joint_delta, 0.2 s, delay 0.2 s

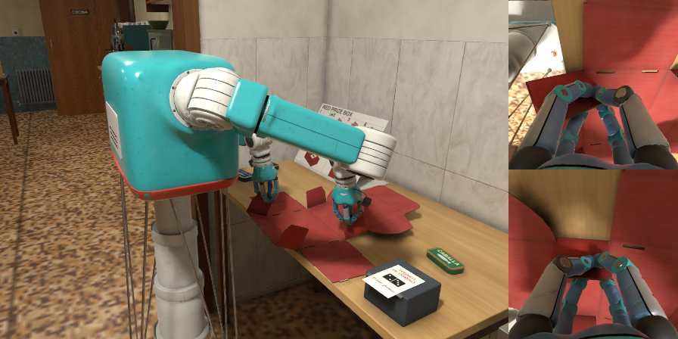R joints 62 38 -80 91 58 -67 -64, 483 -152 63, 21 4 -98, -69 71 -12, 1, tips 0 -6 122, 7 0 123, 0 9 122, -8 0 122. L joints 41 28 -67 112 41 -92 -54, 339 86 65, 14 -5 -99, 71 70 7, 0, tips 0 6 122, 9 0 123, 0 -7 122, -8 0 123. Torso joints 528. Base. Camera -232 -997 607, 41 85 -34, 90 -43 -1

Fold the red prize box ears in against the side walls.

R473516488576426506568499t500526478i462500460m501465466r534500468 L510486515404542548445500t500474478i463500463m500535466r537500464 B500500500
